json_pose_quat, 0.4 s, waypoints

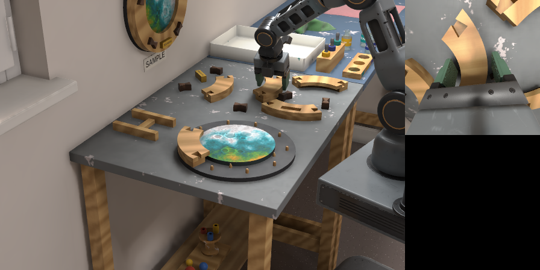R 523 -67 37, 11 -31 -95, -95 -33 0, 71. Base. Camera -475 1318 749, 60 -64 -47, -73 -68 -1
{"arm": {"position": [0.523, -0.067, 0.037], "rotation": [0.095, 0.803, -0.573, 0.135], "gripper": 0.071}, "base": [0.000, 0.000, 0.000]}

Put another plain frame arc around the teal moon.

{"arm": {"position": [0.523, -0.067, 0.033], "gripper": 0.045}}
